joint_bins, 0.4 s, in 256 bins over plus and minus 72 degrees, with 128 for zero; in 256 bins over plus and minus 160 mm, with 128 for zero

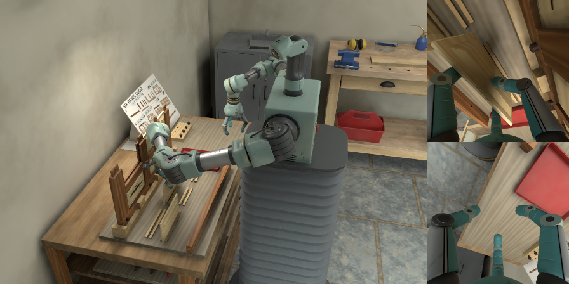R joints 69 77 -83 134 108 -101 88, 325 -351 976, 0 0 -100, 100 1 0, 72, tips 0 -44 147, 38 22 146, -38 22 147. L joints 70 13 -80 76 -143 113 24, 529 43 923, -8 0 -100, 100 1 -8, 57, tips 0 -3 140, 43 -31 147, -44 -31 147. Torso joints 462. Base. Camera -71 1362 2012, 24 -81 -53, -96 -27 -3

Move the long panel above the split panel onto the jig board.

128 128 128 128 128 128 128 128 128 128 128 128 128 128 128 128 128 128 127 128 124 130 128 125 103 128 128 128 128 128 128 128 128 128 128 128 128 128
